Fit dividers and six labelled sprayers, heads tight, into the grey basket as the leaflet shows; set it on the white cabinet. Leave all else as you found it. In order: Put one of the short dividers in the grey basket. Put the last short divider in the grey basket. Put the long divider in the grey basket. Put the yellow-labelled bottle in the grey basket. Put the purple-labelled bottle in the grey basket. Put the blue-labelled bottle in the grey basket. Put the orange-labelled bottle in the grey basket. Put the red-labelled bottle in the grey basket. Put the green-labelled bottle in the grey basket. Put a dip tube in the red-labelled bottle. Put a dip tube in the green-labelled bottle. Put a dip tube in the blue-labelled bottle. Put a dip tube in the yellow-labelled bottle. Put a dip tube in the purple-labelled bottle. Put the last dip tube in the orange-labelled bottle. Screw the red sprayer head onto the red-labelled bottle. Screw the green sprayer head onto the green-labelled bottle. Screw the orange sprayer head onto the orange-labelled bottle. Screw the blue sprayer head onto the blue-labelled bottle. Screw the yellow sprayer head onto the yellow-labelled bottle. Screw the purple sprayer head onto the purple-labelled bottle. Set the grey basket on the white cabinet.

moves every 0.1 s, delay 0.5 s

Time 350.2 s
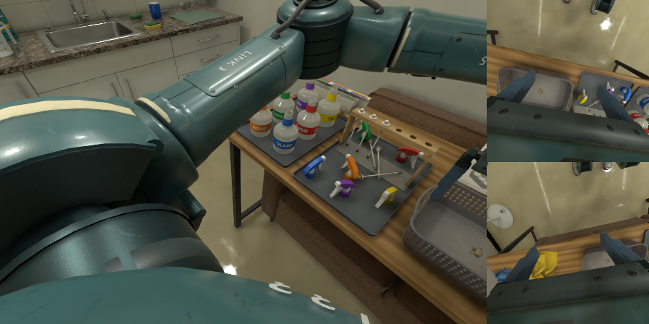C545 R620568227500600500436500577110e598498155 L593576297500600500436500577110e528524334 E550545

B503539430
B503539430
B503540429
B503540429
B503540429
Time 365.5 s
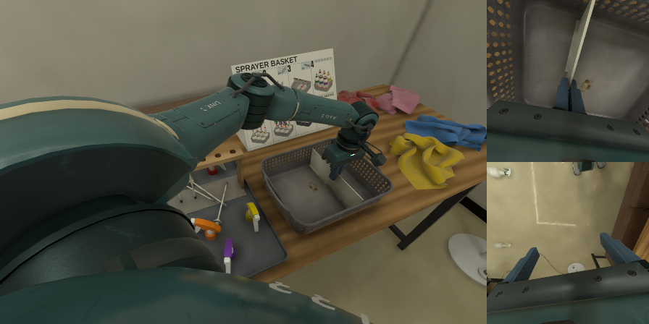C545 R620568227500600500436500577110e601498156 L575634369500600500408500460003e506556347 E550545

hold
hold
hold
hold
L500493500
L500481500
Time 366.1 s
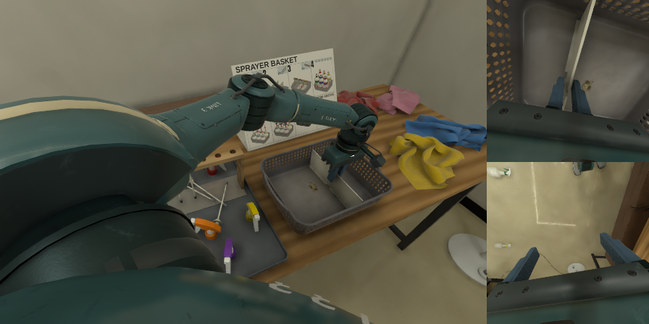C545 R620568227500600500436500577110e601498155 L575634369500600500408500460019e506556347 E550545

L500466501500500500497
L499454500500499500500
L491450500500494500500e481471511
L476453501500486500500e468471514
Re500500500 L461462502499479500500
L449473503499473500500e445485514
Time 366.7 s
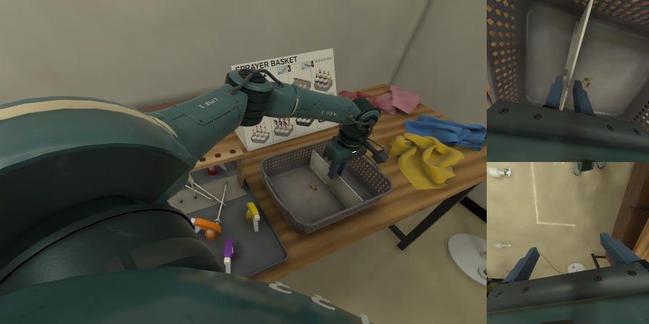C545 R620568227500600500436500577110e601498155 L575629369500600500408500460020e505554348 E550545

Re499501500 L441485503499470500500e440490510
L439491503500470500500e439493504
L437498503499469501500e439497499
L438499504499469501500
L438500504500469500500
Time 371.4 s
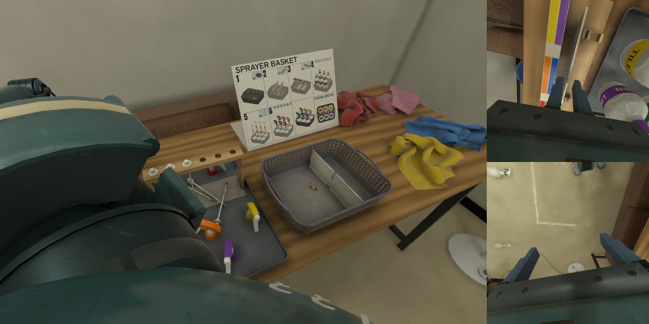C545 R620568227500600500436500577110e601498156 L377625380500600500541500409018e402550312 E550545

L500488500
L500475500
L503465500
L508460501
L523461504e494485491
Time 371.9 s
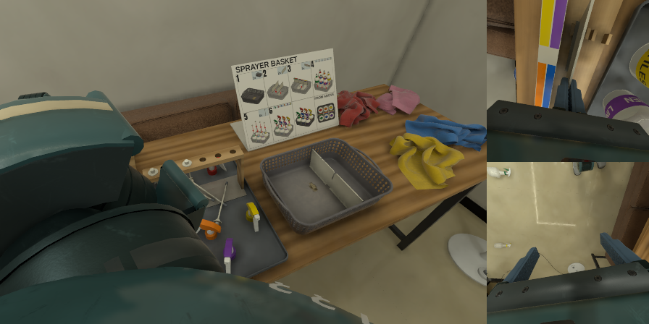C545 R620568227500600500436500577110e601498156 L377632380500600501541500409002e403554313 E550545

L540465506e496490490
L551471506
L557476507
L558482505
L560484505e503499508
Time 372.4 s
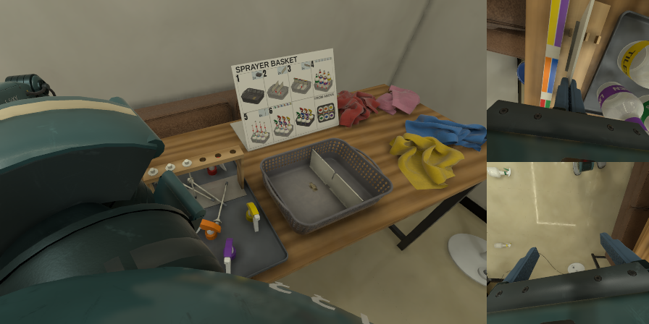C545 R620568227500600500436500577110e601498156 L380615380500600501541501409002e400545308 E550545

L560486504
L560487503
L560488501
L560490499e510499520
L560491498e513503523
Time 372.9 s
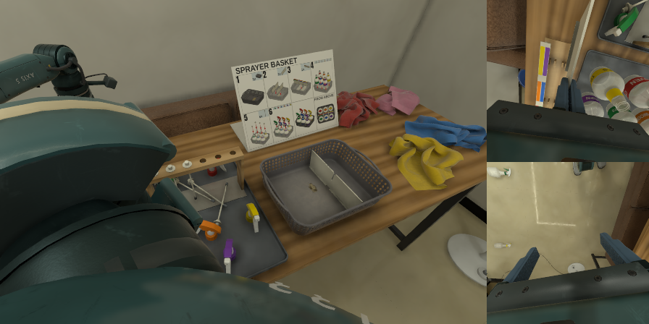C545 R620569227500600500436500577110e601499156 L408603383500600501541501409002e400542308 E550545

L560490498
L561491496
L560492495500501500500
L560493493500506500500
L560493492500513500500
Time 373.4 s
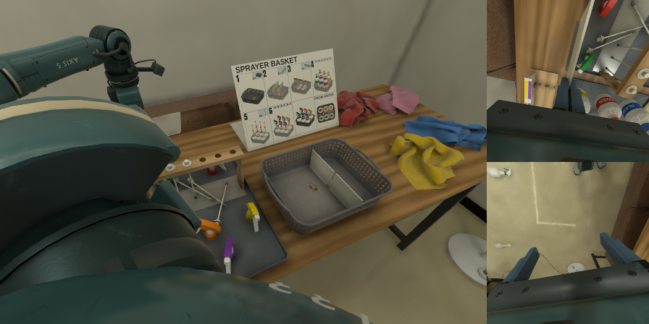C545 R620568227500600500436500577110e601498156 L438596384500600500541500409002e404540316 E550545

L560494491500522500500
L560495490500529499500
L560496489500532499500
L559498487500533500500
L560499486500533500500
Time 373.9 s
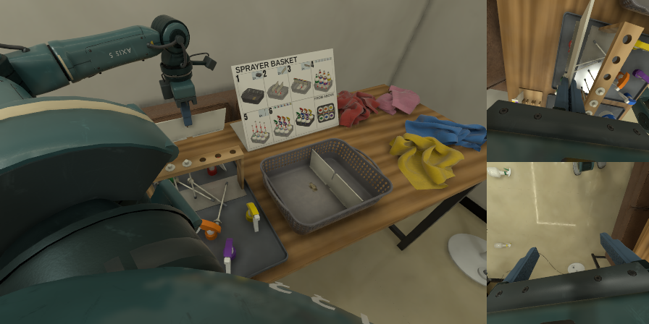C545 R620568227500600500436500577110e601498156 L474591381499600500535501406002e417539335 E550545

Re500500501 L560501485499533500500e547496522
L558504484499533500500e548495518
L558506483500533499500
L556512482500532499500
L555518481500532500500
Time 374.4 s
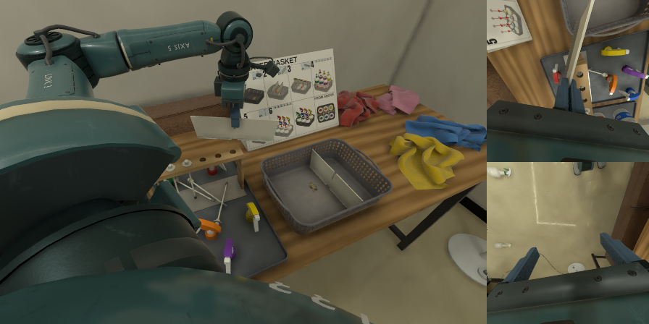C545 R620568227500600500436500577110e601498156 L507589374500600501480501402002e439539350 E550545

L548527483500530500500
L539535485500526499500
L524536491500516499500
L511530496500507499500
L503517499501502499500
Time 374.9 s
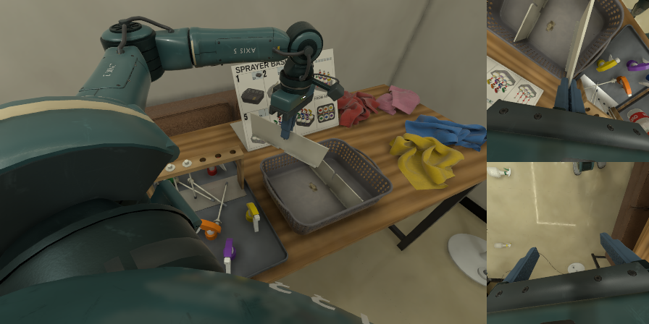C545 R620568227500600500436500577110e601498156 L538593365500600500426500432002e466539357 E550545

hold
L499500500500500500500
hold
hold
L500514500500499500500
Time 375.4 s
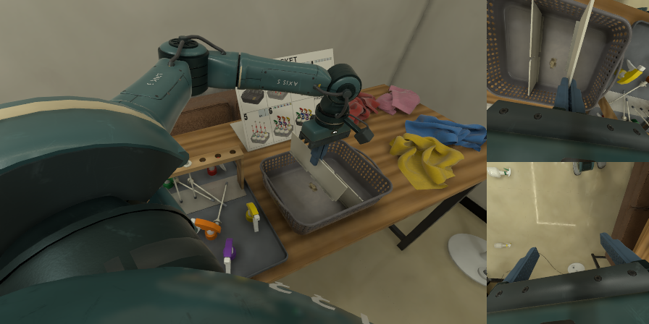C545 R620568227500600500436500577110e601498156 L553609360500600500409500459002e478545357 E550545

L501528500500498500500
L500536500
L500536500500499500500e506511498
L500532500
L500527500
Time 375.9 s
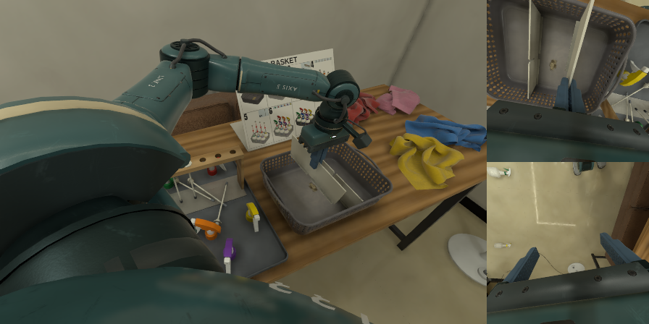C545 R620568227500600500436500577110e601498156 L553611359500600500408501460002e478546357 E550545

L500519500
L500512500
L500505500
hold
hold
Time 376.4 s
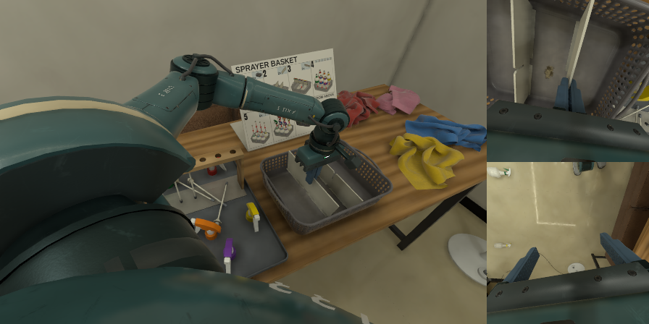C545 R620568227500600500436500577110e601498156 L554629359500600500409500458002e481553356 E550545

L499501499500500501518
hold
L500501500
hold
hold
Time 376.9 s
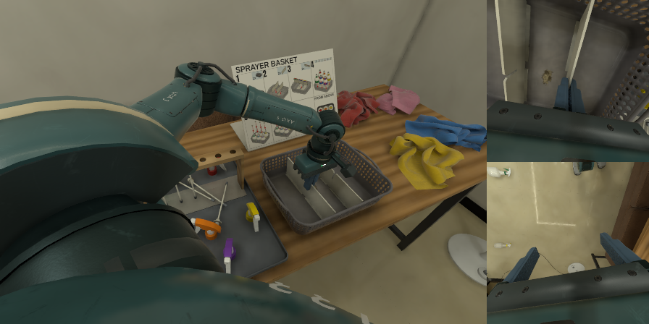C545 R620568227500600500436500577110e601498156 L554633359500600500409500458002e482554355 E550545

hold
L500493500
L500481500
L500467500500499500522
L500456500500498500500
L493451504500493500500
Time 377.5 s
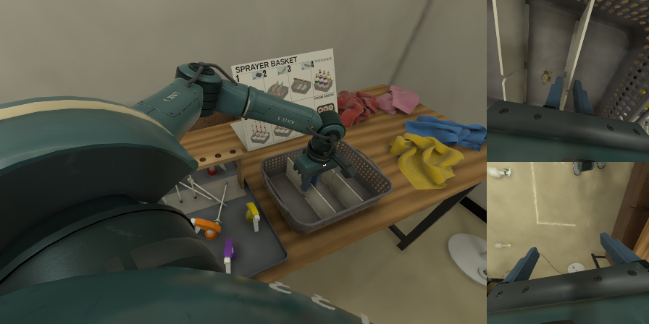C545 R620568227500600500436500577110e601498156 L554633359499600500409500458020e482554355 E550545

L480453509500484500500
L465461515500475500500
L453472519500469500500
L447484521499467500500
L444491521500466500500
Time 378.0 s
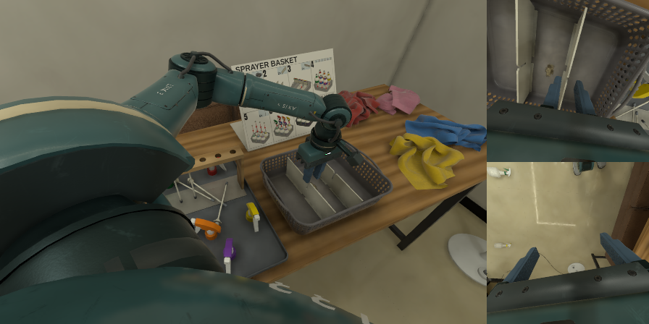C545 R620568227500600500436500577110e601498156 L553617359500600500410500456033e478547357 E550545

L443496520500466501500
L441499519500466501500
L441500518500466500500
L441500517500466500500
L441500515500467501500
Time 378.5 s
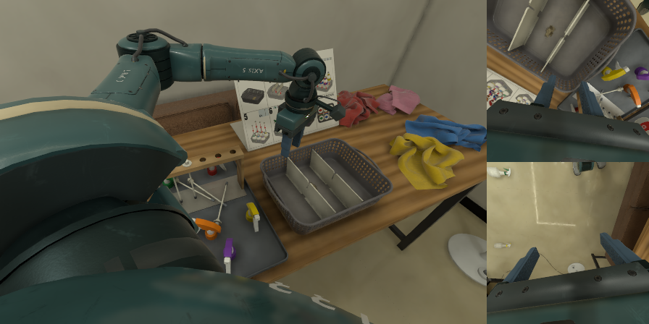C545 R620568227500600500436500577110e601498156 L531601369500600500444500417042e453541355 E550545

L441500514500467501500
L440499514500472500500
L439499513500482500500e469498474
L439500511500491501500e472500474
L440500509e475501475
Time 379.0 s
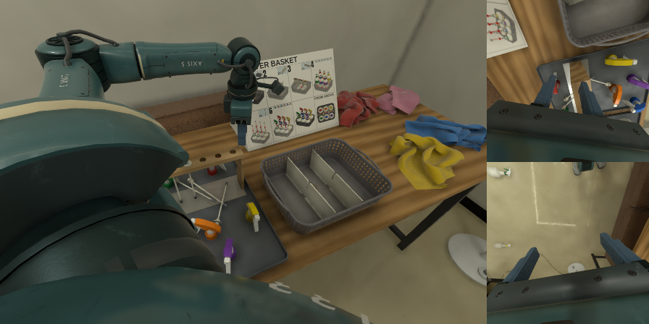C545 R620568227500600500436500577110e601498156 L502601378500600500499500400042e433540347 E550545

L440500508e478500475
L439501507
L439501506
L438502505
L439502504e489501483
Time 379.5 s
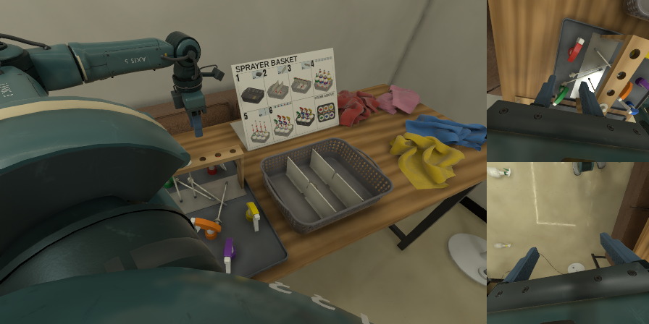C545 R620568227500600500436500577110e601498156 L469600385500600500541500409042e415538332 E550545

L439503503e491503484
L439504502
L438504500
L439505498
L439507497e499504499
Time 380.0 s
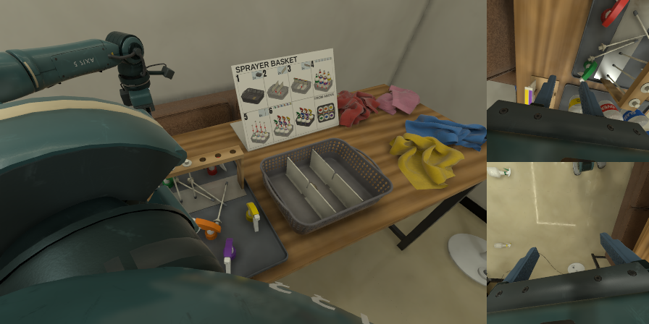C545 R620568227500600500436500577110e601498156 L432601389500600499541500409042e405538318 E550545

Re500502500 L440511497e502508504
Re501501500 L442515496e505509510
L452518496e508508513
L468521498e509512515
L483517500e507510511
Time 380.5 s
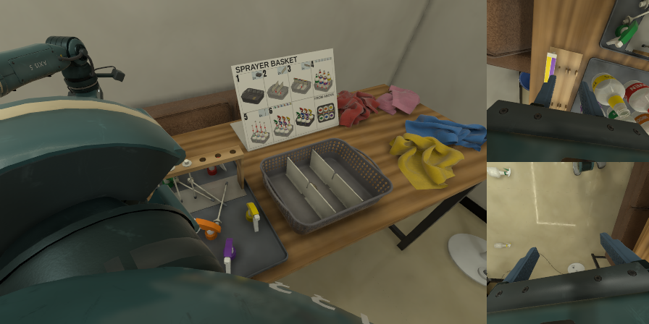C545 R620568227500600500436500577110e601498156 L399603389500600500541500409042e403539314 E550545

L494508500e503503504
L499501500e501499501
hold
hold
hold
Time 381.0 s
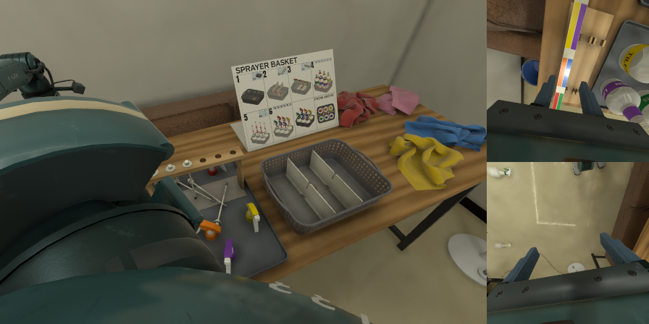C545 R620568227500600500436500577110e601499155 L374613387500600500541500409042e406545321 E550545

L500511501
L501522501
L501528502
L501528502500500499500
L501524501
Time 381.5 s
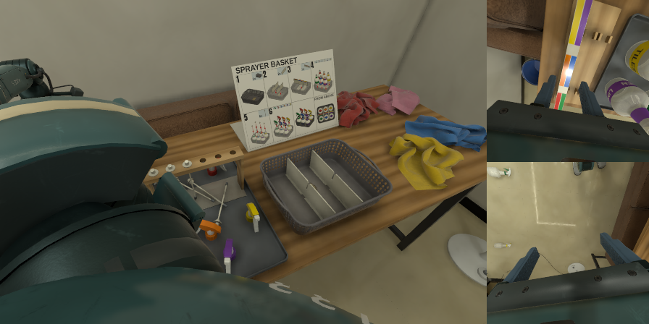C545 R620569227500600500436500577110e601499156 L373614387500600500541500409042e407545321 E550545

L500518500500500500474e507516505
L500510500e503511502
Le501505501
hold
hold
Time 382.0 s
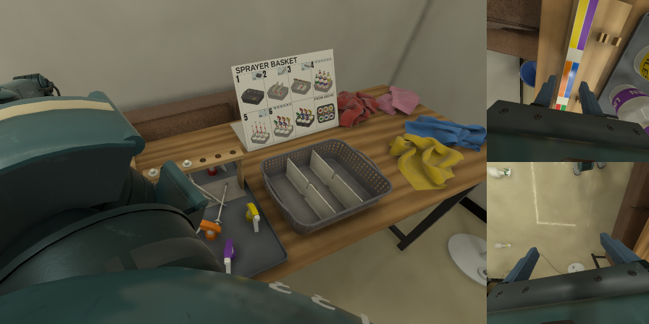C545 R620569227500600500436500577110e601499156 L373625388500600500541500409042e410550325 E550545

hold
L500498500
L500487500500500500504
L500475500
L502466500
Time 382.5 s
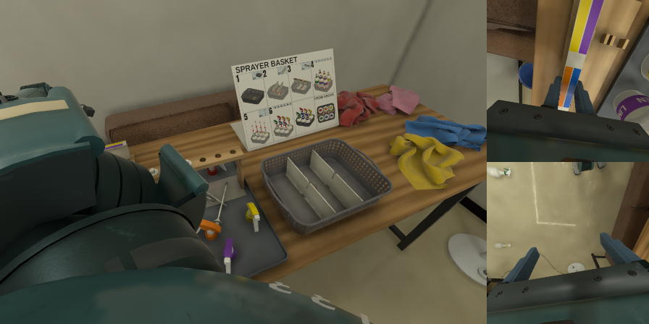C545 R620568227500600500436500577110e601498155 L373630388500600500541500409023e412555327 E550545

L508464501
L526468503e486484483
L544474506e488490483
Re500498500 L555479507
L560485506e496492492
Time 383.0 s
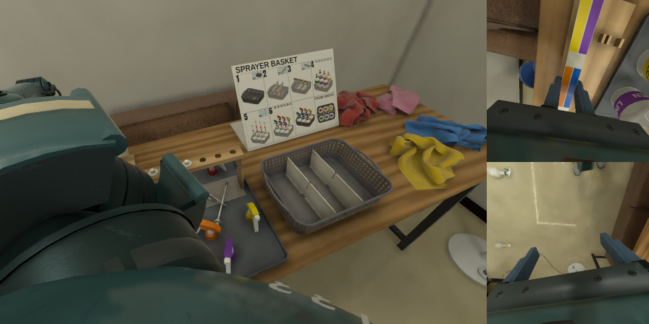C545 R620568227500600500436500577110e601498155 L374623388500600500541500409023e408549323 E550545

L562488504e499497497
L562488503e501498502
L562488503e504497507
L563489502e506499510
L562488501e508498514
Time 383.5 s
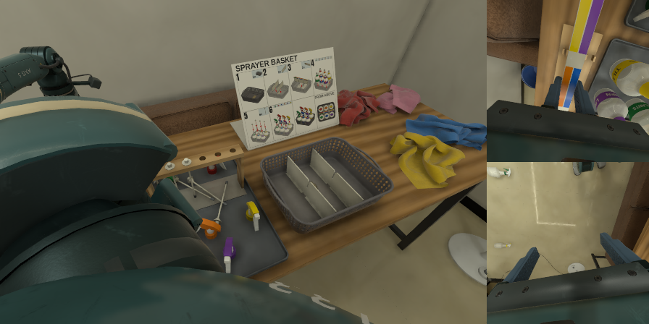C545 R620568227500600500436500577110e601498156 L393607390500600500541500409023e403541316 E550545

L562488499e510499516
L562488498e513500519
L561487498e515500521
L561487496
L561488495
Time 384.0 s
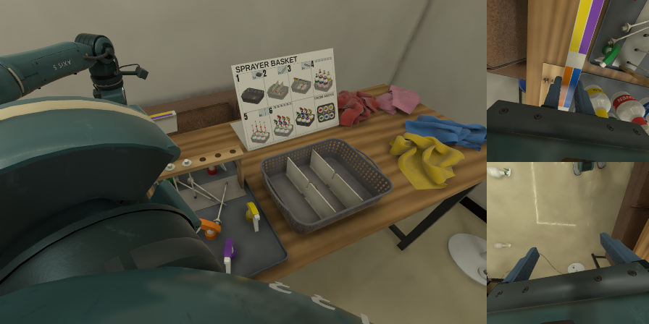C545 R620568227500600500436500577110e601498156 L427601391500600500541500409023e406540320 E550545

L561488494
L561488493
L561489491
L561490490
L561490489
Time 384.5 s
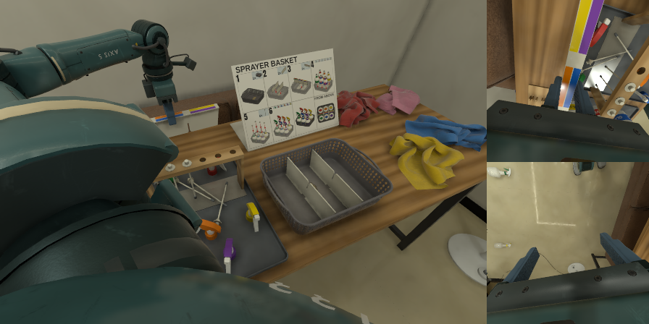C545 R620568227500600500436500577110e601498156 L457595390500600500541500409023e412540329 E550545

L561491488
L561494487
Re500500501 L560495486e545494518
L560497485e547492515
L560499485
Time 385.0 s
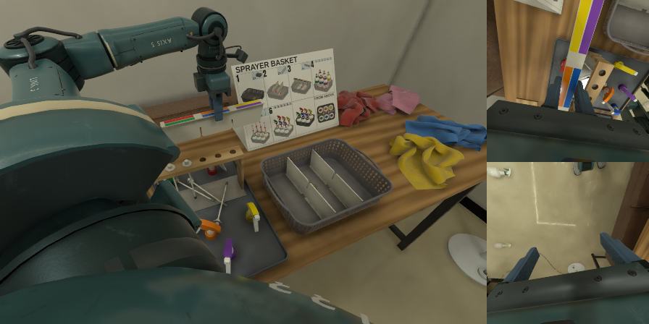C545 R620568227500600500436500577110e601498156 L490589386500600499541500409023e428539344 E550545

L559504483
L558508482
L556515481
L554523481
L545535484
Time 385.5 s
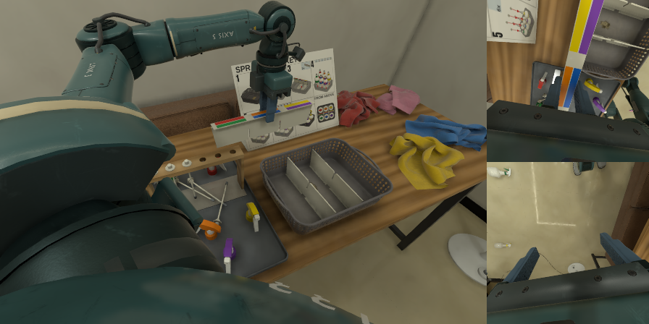C545 R620568227500600500436500577110e601498156 L524585378500600499541500409023e452536355 E550545

L533544488501500499500
L519543493
L507533498
L501518500
L499506500
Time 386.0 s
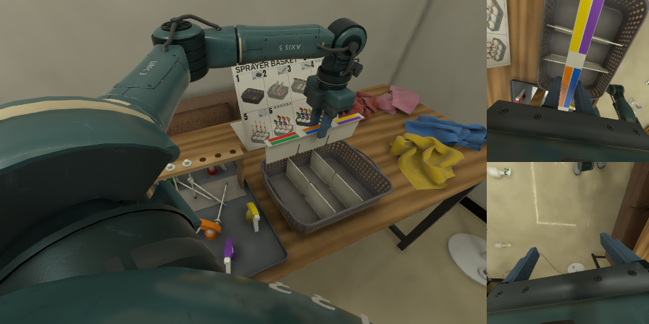C545 R620568227500600500436500577110e601498156 L558594367499600499541499409023e485540356 E550545

hold
hold
hold
hold
L500508501500502501500
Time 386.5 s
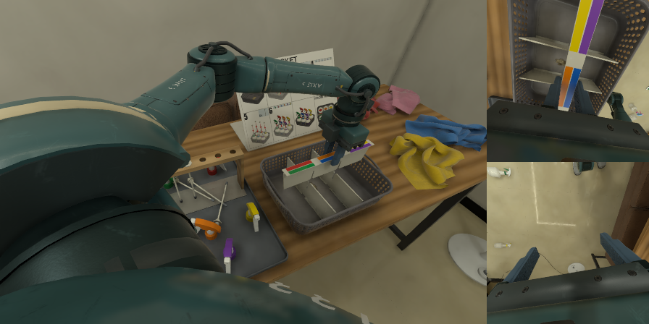C545 R620568227500600500436500577110e601498155 L565610365500600500541500409023e490546355 E550545

L500515501500504501500
L500517500
L500514500
L499512500
L499512500
L500513501
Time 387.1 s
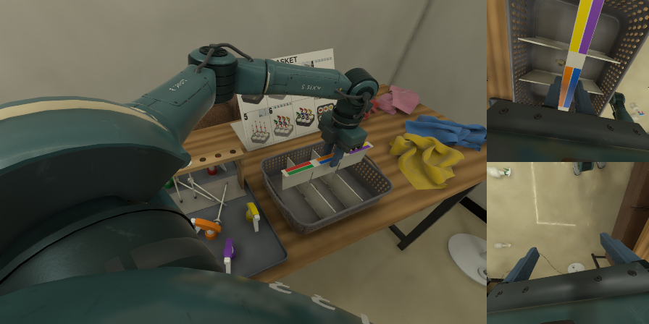C545 R620568227500600500436500577110e601498156 L565614365499600500538500408023e491548355 E550545

L500513500
L500513500
L500513500
L500514500501499500500
L500515500
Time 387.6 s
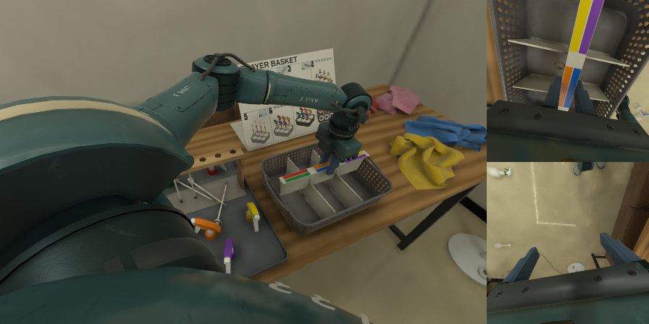C545 R620568227500600500436500577110e601498156 L565621365499600500538500407023e492551354 E550545

L500514500500499500500
L499511500
hold
L500504500
hold
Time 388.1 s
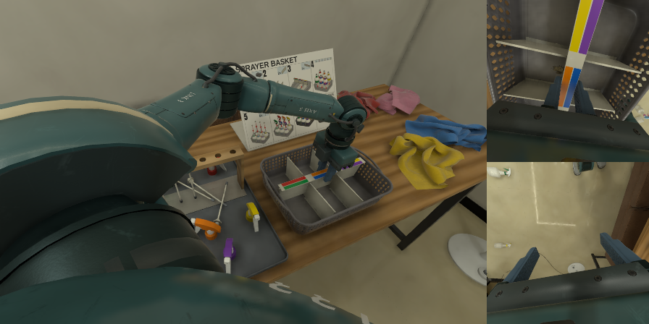C545 R620568227500600500436500577110e601498156 L565628365499600500539501408023e493554353 E550545

hold
L500500500
hold
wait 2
L500501500500500500519
hold
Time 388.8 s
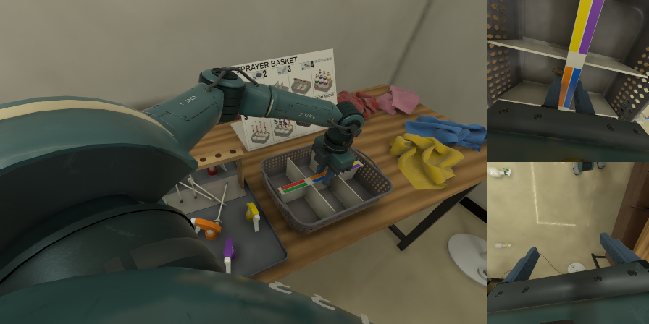C545 R620568227500600500436500577110e601498156 L565631365499600500539500408023e493555353 E550545

hold
hold
hold
hold
L500496500
L500486500
